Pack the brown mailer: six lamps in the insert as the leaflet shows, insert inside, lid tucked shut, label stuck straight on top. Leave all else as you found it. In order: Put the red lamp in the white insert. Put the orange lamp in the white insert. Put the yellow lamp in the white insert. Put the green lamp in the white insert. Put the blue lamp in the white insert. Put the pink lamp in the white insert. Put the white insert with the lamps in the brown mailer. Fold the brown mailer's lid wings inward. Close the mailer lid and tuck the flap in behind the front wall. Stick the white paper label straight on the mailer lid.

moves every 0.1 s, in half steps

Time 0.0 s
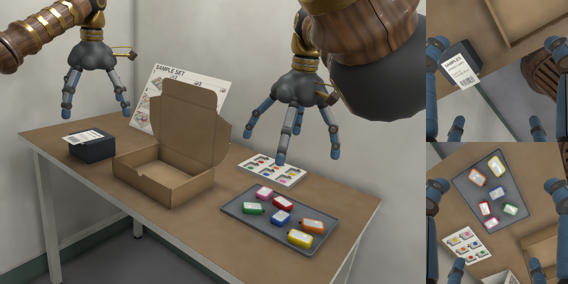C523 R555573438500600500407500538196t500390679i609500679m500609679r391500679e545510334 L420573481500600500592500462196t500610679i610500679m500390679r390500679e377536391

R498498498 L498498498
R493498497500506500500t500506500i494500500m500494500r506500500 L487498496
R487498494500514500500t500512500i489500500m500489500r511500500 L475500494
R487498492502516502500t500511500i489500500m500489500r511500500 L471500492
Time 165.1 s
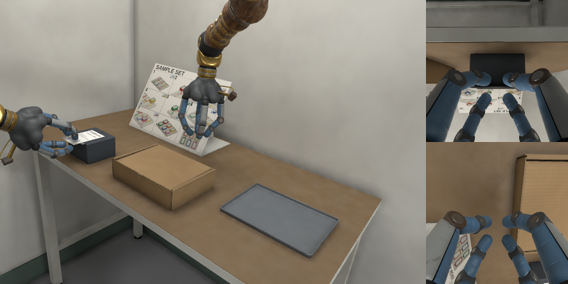C523 R496596502494600492401493488032t500474679i526500679m500526679r474500679e517481414 L391610493553553567421560515036t500528679i527500679m500472679r472500679e267527409

Lt500494500i494500500m500505500r506500500
hold
Lt500494500i494500500m500505500r506500500
Lt500494500i494500500m500506500r506500500
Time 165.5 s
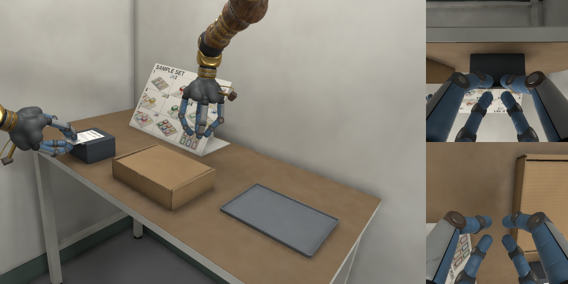C523 R496596502494600492401493488032t500474679i526500679m500526679r474500679e517481414 L391610493553553567421560515025t500521679i522500679m500477679r478500679e267528409

Lt500494500i494500500m500505500r506500500
Lt500494499i494500499m500506499r506500499
Lt500494499i493500499m500506499r507500499
Lt500494500i494500500m500505500r506500500
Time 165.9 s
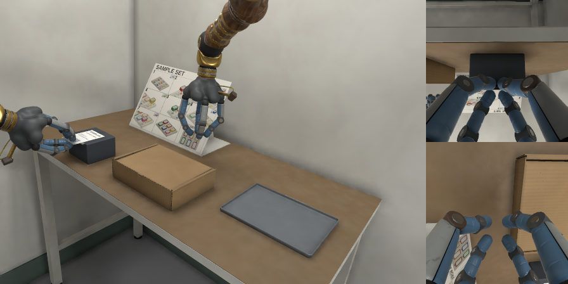C523 R496596502494600492401493488032t500474679i526500679m500526679r474500679e517481414 L391610493553552567421560515012t500515679i515500679m500483679r483500680e267527409

Lt500500499i499500500m500505501r501500500
Lt500498498i496500497m500503498r505500497
L502500500t500495496i492500494m501507495r509500494
hold
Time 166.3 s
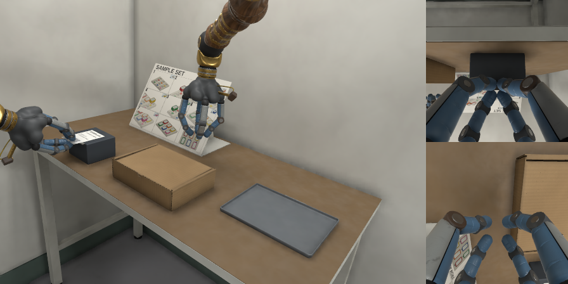C523 R496596502494600492401493488032t500474679i526500679m500526679r474500679e517481414 L391609493553552567422560515009t500514678i514500679m499485679r485498679e267528409

Li492500496
hold
hold
L500498496
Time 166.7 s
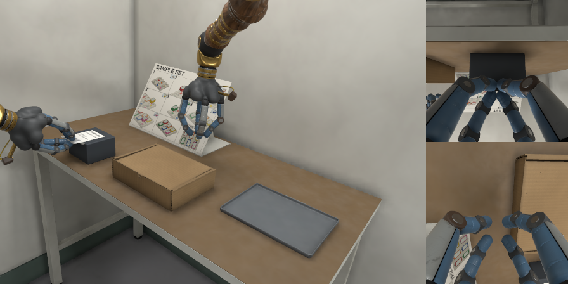C523 R496596502494600492401493488032t500474679i526500679m500526679r474500679e517481414 L391609493553552567422560515008t500513678i513500678m499485678r486498678e267528409

L497496494
L495490493
L495484489
L492474487
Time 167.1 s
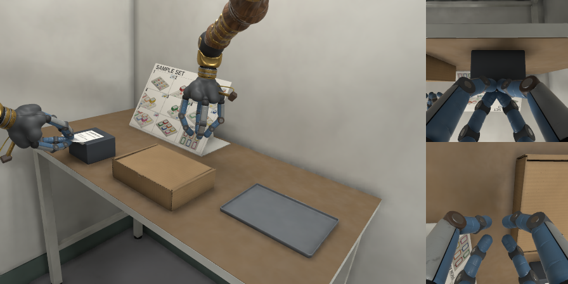C523 R497596502494600492401493488032t500474679i526500679m500526679r474500679e517481414 L391607492553552567422560515006t500512678i512499678m500487677r488499677e266526409

L491464489t500498499i496501498m500503499r503501499
L493454491i497501498m500501499r502501499
L497448490
L497446492m500502499r503500498
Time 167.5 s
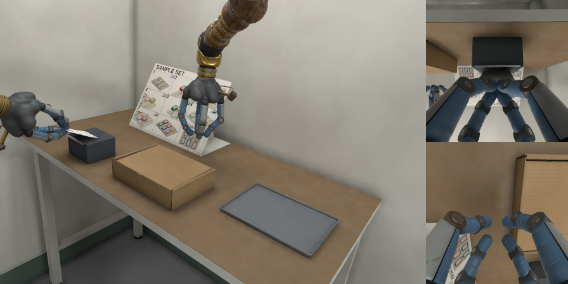C523 R496596502494600492401493488032t500474679i526500679m500526679r474500679e517481414 L389597490553553567421560515006t500512678i512499678m500487677r488500677e261521411

L495448493i496501498m500503499
L497460492i497501498m500502499
L499474494i497501499
L500486496
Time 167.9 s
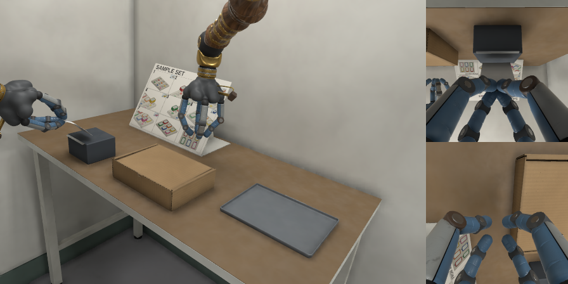C523 R496596502494600492401493488032t500474679i526500679m500526679r474500679e517481414 L388590489553553567421560515006t500512678i512500678m500487677r488499677e257516413

hold
hold
hold
R498498496 L515500494
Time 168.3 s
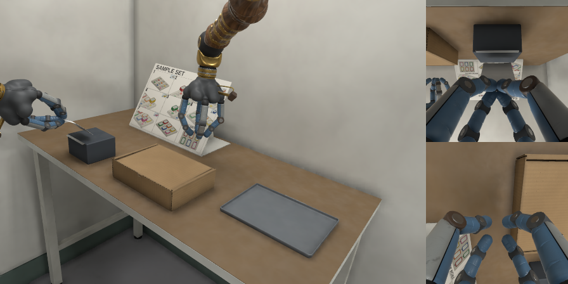C523 R496596502494600492401493488032t500474679i526500679m500526679r474500679e517481414 L388589489553553567421560515006t500512678i512500678m500487677r488499677e257516413

R497498492 L533500488
R495496489500500502500 L558500481
R492496487 L579498474
R490496485 L591498471
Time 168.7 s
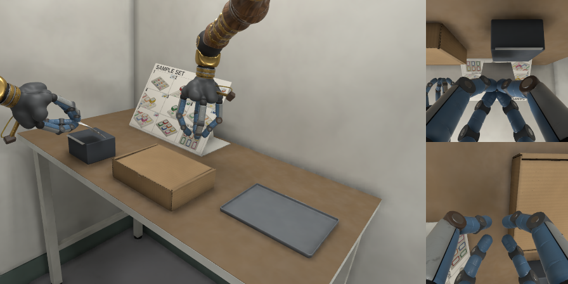C523 R495595500494599492401493488032t500474679i526500679m500526679r474500679e519481413 L403589485553553567421560515006t500512678i512500678m500487677r488499677e265523416

R492496485 L595498468
R490494485 L595498468
R490494485 L595500468500498500500
R488496485 L595500470
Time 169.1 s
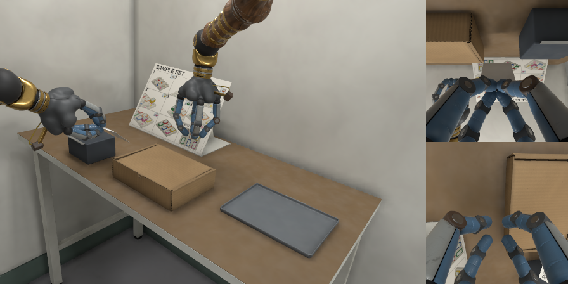C523 R493595498494599492401493488032t500474679i526500679m500526679r474500679e521481411 L421590480553553567421560515006t500512678i512500678m500487677r488499677e282534418

R490496485 L595498468
R490496485 L593498468i496500498m500503499r504500498
R490496487 L595498468t500497499i495500497m500503498
R491496491 L595500468m500504498r505500498e596544464
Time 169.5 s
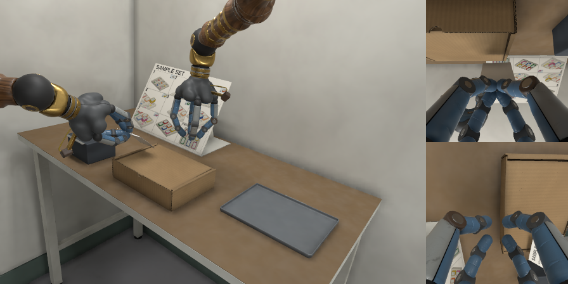C523 R491594495494599492401493488032t500474679i526500679m500526679r474500679e523481409 L443590473552553567421560514006t500512678i512499678m500487677r488499677e302545416

R493496493 L593500470i495501497e597542454
L589498471t500497498r505500497e596538448
L581498472
L560498478
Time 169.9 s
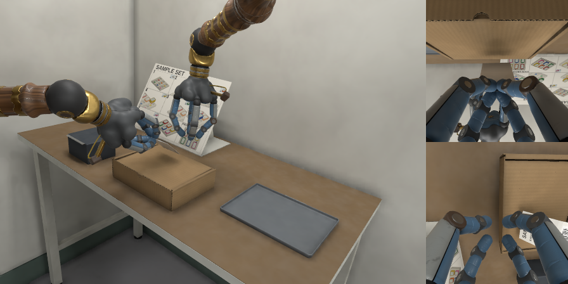C523 R490594495493599492401493488032t500474679i526500679m500526679r474500679e523480409 L465590467552553567421560514005t500512678i512499678m500487677r489499677e323553405

L537498487
L515498494
Lt500498499i496501498m500502499r504501498
Li497501498r503501498
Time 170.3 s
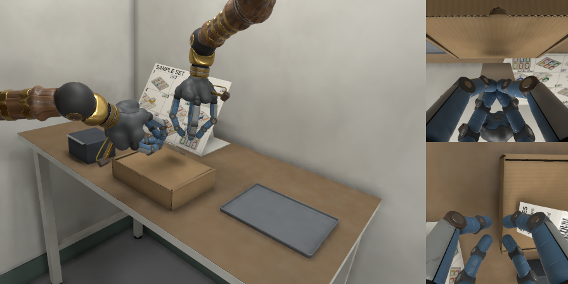C523 R490594495493599492401492488032t500474679i526500679m500526679r474500679e523480409 L468590466552553567421560514006t500512678i512499678m500487677r489499677e329555400

Lt500499500i497501499r502500499
Lm500501499
hold
hold
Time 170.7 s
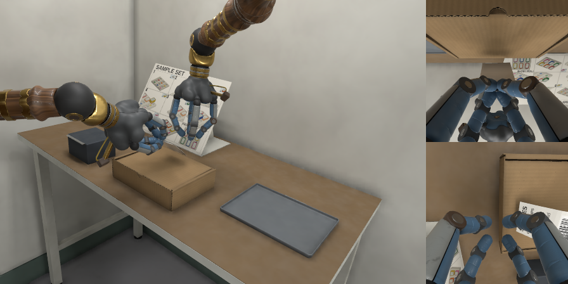C523 R490594495493599492401492488032t500474679i526500679m500526679r474500679e523480409 L468590466552553567421560514006t500512678i512500678m500487677r488499677e328554400

R496498500 L496498500
hold
hold
hold
L498500498
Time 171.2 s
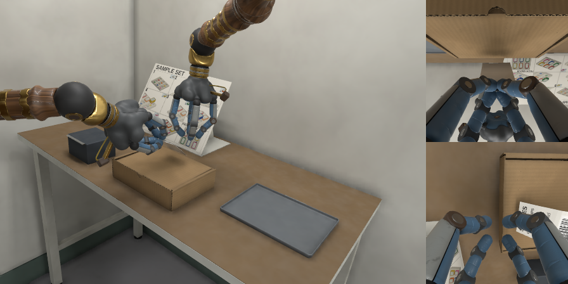C523 R490594495493599492401492488032t500474679i526500679m500526679r474500679e523481409 L468590466552553567421560514006t500512678i512500678m500487677r488499677e328554401

L498506498
L498512498
L498518498
L495520495
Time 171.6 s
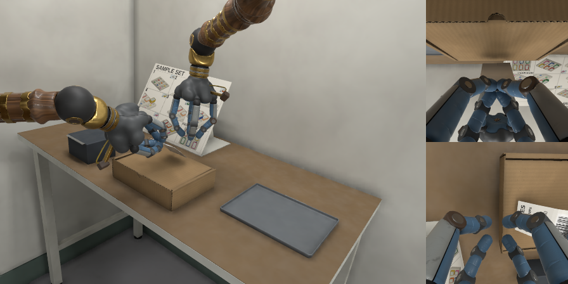C523 R490594495493599492401492488032t500474679i526500679m500526679r474500679e523481409 L468593466552553567421560514006t500512678i512500678m500487677r488499677e328554400

L491522493
L489522491
L489522489
L488522487
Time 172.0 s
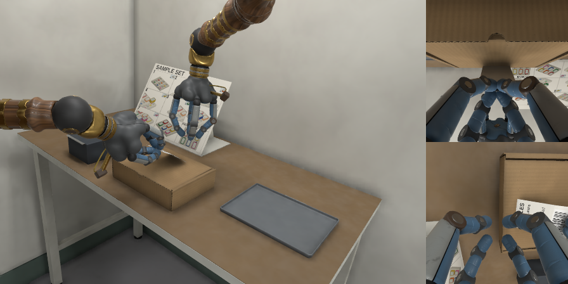C523 R490594495493599492401492488032t500474679i526500679m500526679r474500679e523481409 L467598464552553567421560515006t500512678i512500678m500487677r488499677e326554402

L491522489
L493520491
L493518493e503502490
L493514495e503502490
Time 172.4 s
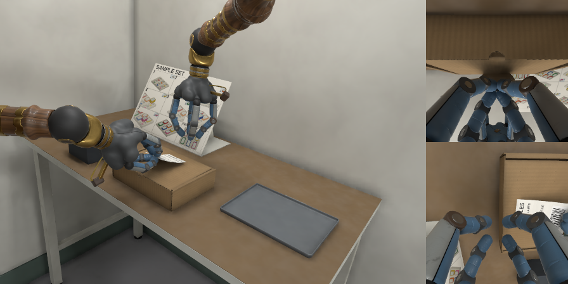C523 R490594495493599492401492488032t500474679i526500679m500526679r474500679e523480409 L465603463552553567421560514006t500512678i512500678m500487677r488499677e325554402

L495508495e503502496
Le504502500
hold
hold
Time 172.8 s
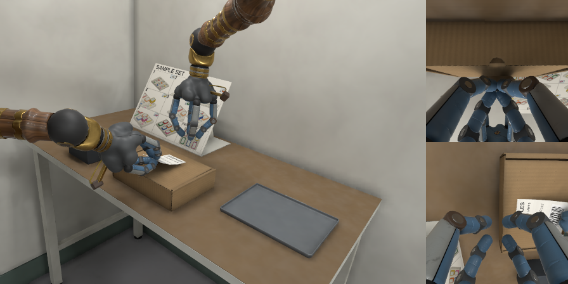C523 R490594495493599492401492488032t500474679i526500679m500526679r474500679e523481409 L465604462552553567421560514006t500512678i512500678m500487677r488499677e325554401

R491502489e497498504
R483508480 L496498499
R478512472 Lt500498498i498500498r502501499
R471518465 L496498500500502502500
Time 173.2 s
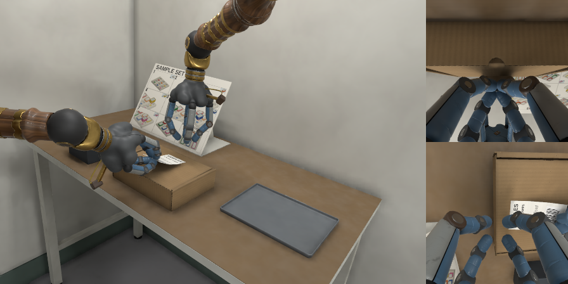C523 R487596491493599492401493488032t500474679i526500679m500526679r474500679e524481408 L465604462552553567421560514006t500512678i512500678m500487677r488499677e325554402

R471520463
R471520463 L498500498502502500500
R471522465502498498500e503508492 L498502498
R474524467506500497500e503506496 L498504500
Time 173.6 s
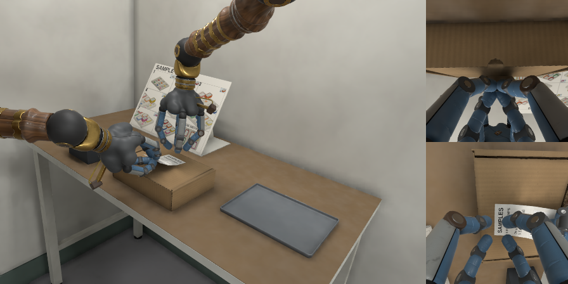C523 R481602483495600493401494487032t500474679i526500679m500526679r474500679e526483405 L465605462553552567421559516006t500512677i512500677m500487677r488500677e325554402

R476522471505500495500e503510492 L498502500
R479522474505500495500e499514492 L498502498
R484520482506500497500 L498502498
R491518489504500498500 L498502500
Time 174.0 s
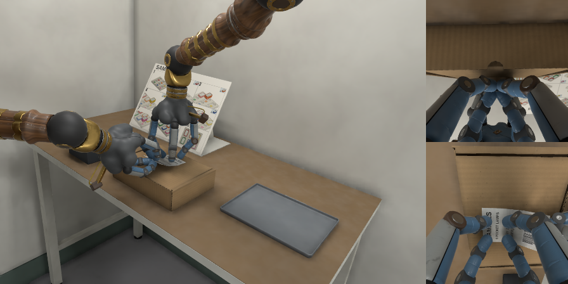C523 R477607478497600498401497487032t500474679i526500679m500526679r474500679e527485403 L465605462553552567421559516006t500512677i512500677m500487677r488500677e325554402

R493516493502500498500
R496512497
R498512496
R498512496 Lt500497499i497499499m500503499r504500498
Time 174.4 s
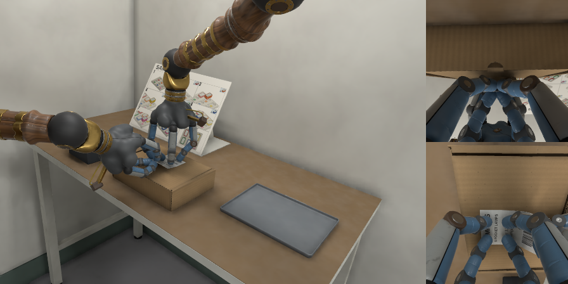C523 R477609478498600498401498487031t500475679i525500678m500525678r474500679e527486402 L465606463553552567421559516006t500513678i513500678m500487677r488500677e325554402

R496512497 Li496499498
Ri501500501 Lt500496498i495499498m500504498r505501497
R496512497500500500500m500501501
hold
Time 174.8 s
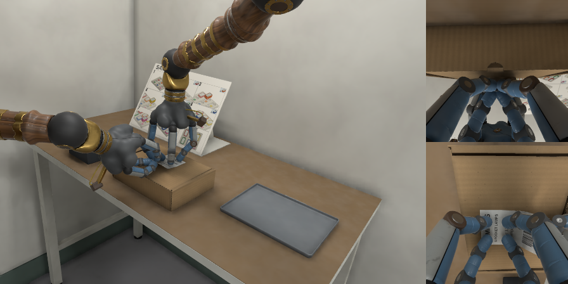C523 R477609478499600499401498488031t500475679i525500678m500525678r475500679e526486403 L465606463553552567421559516006t500512678i513500678m500487677r488499677e325554402

Rt500499501r499499500
Ri502500501 Lt500497498i497500498m500503498r503501498
Lt500499499i499500499m500501499r501500499
Rm499501501 Lt500501500i501500500m500499500r499500500
Rt500498501 Lt500502500i502500500m500498500r499500500
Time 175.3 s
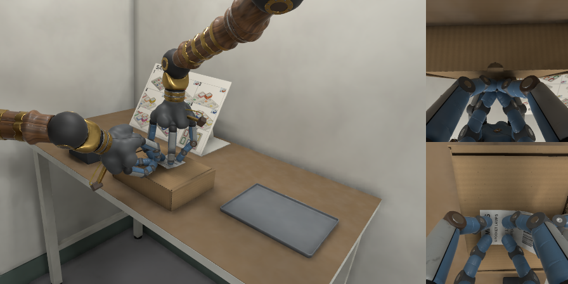C523 R477609478499600499401499488031t500475679i525500679m500525679r474500679e526486403 L465606463553552567421559516007t500513678i513500678m500486677r488499677e325554402

Lt500502500i503500500m500498500r498500500
Ri502499501 Lt500503500i503499500m500497500r497500500
Rm499502501 Lt500506500i507499500m500495500r495500500
Ri503499501 Lt500507501i508499501m500496501r495500501
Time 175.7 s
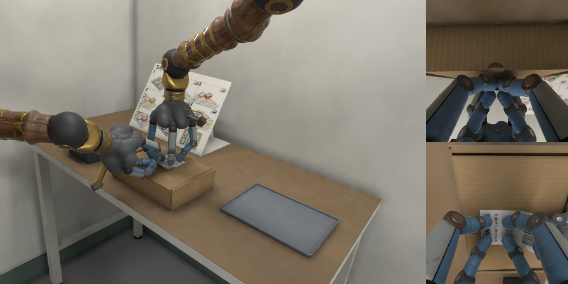C523 R477609478499600499401499488031t500475679i525500679m500525679r474500679e526486403 L465606463553552567421559516012t500515677i514501677m500483677r485499677e325554402

Rt500498501r500501500 Lt500508502i509498502m500497502r495500502
Lt500506502i504499502m500498502
Rr500500501 Lt500505502i501500501
R495510495500498500500t500497502r500500501 Lt500505502i499500500
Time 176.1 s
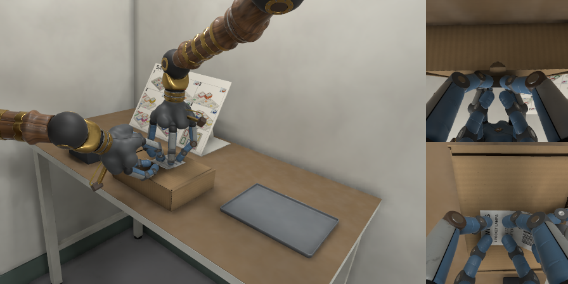C523 R477609478499600499401499488031t500475678i526500679m500526679r474500678e526486403 L465606462553552566421559516023t500522679i522500679m500480679r480499679e325554402

R491510491i502500501
R488510485500500500500i500500501 L496498499
R486510482500500500500t500497502i499501500m501500500r499501501 L495498495t500500501
R485510480m501499500 L491498489t500499500
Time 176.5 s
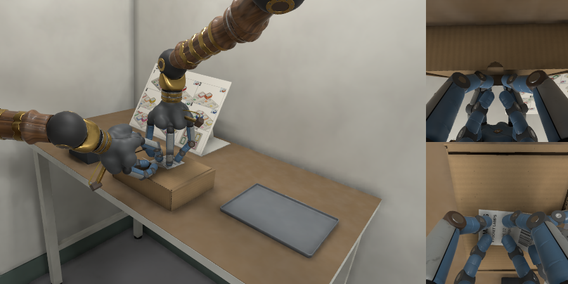C523 R475609477500600501401500487033t500474679i526499679m499527679r475499679e527486402 L464606462553552567421559516026t500525680i521500679m500480679r480499679e325554402

R488510481i500501500 L486496486t500497499
R488508481r499501500 L483494480
R485508480e500504498 L481490476t500496498
R485508478m500500499e500504498 L478488470t500495497
